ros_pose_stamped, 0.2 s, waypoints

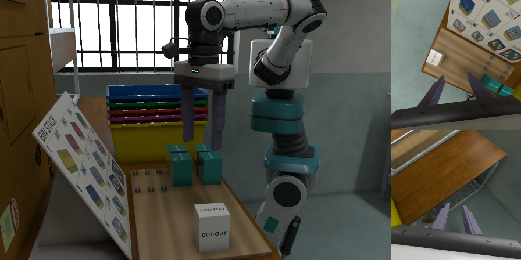R 425 -327 1209, 45 9 -89, -20 -96 -20, 38. L 129 723 1098, 0 -2 -100, 91 -41 1, 70. Base. Camera -95 1447 1330, 30 -91 -27, -95 -32 2
right_pose: {position: {x: 0.4247, y: -0.3273, z: 1.2086}, orientation: {x: -0.965, y: 0.122, z: -0.221, w: 0.075}}
right_gripper: {position: 0.0378}
left_pose: {position: {x: 0.1294, y: 0.7234, z: 1.0984}, orientation: {x: 0.839, y: 0.544, z: -0.003, w: 0.009}}
left_gripper: {position: 0.0702}
base: {forward: 0.0000, left: 0.0000, turn_left: 0.000}

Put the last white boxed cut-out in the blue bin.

right_pose: {position: {x: 0.4249, y: -0.3275, z: 1.2085}, orientation: {x: -0.965, y: 0.122, z: -0.221, w: 0.075}}
left_pose: {position: {x: 0.1063, y: 0.7647, z: 1.0643}, orientation: {x: 0.711, y: 0.703, z: -0.002, w: 0.001}}
